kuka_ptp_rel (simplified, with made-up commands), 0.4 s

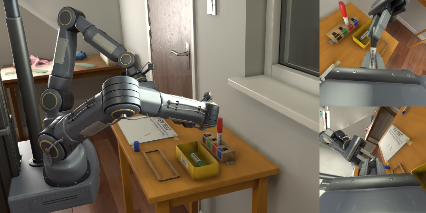R joints 43 43 44 89 26 84 -54, 440 -137 190, -27 94 -21, 54 -3 -84, 20. L joints -30 21 5 113 17 23 -36, 403 -88 173, 24 -63 -74, -83 -53 18, 16. Torso joints 411. Base. Camera 86 -1306 645, 25 91 -34, 96 -29 -6

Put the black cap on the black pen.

R: PTP_REL {A1 -0.01, A2 0.28, A3 -0.21, A4 -2.69, A5 -0.28, A6 2.33, A7 0.89}
R: GRIP(0.0)
L: PTP_REL {A1 2.02, A2 -1.49, A3 1.23, A4 2.69, A5 0.99, A6 -0.96, A7 -1.90}
L: GRIP(0.0)
